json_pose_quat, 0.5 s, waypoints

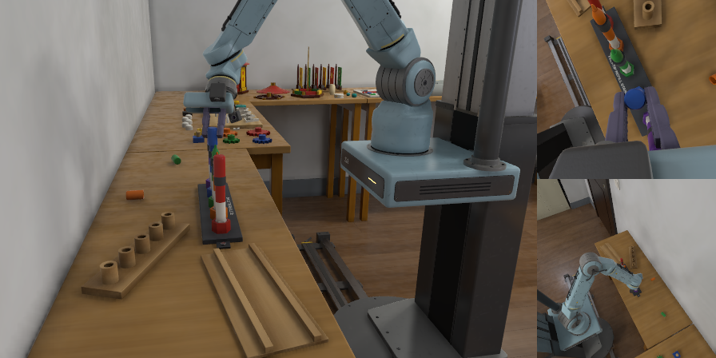R 538 121 157, 16 61 -78, 97 -25 0, 20. Base. Camera 595 1098 361, -16 -94 -30, -99 17 0
{"arm": {"position": [0.538, 0.121, 0.157], "rotation": [0.204, -0.748, -0.575, -0.262], "gripper": 0.020}, "base": [0.000, 0.000, 0.000]}

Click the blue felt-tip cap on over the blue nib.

{"arm": {"position": [0.538, 0.120, 0.135], "gripper": 0.000}}
